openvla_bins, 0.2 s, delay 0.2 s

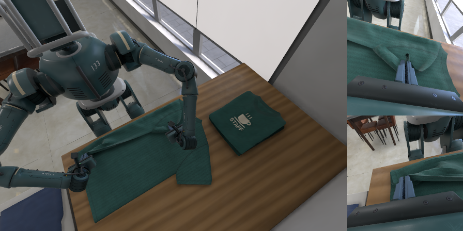R -459 213 851, -37 -27 89, 85 -47 21, 4. L -15 63 899, -38 -26 89, 85 -47 22, 4. Base. Camera 849, -6 -51 -86

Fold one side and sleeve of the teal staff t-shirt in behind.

127 128 128 128 128 127 45 128 128 128 128 128 128 46 128 128 128
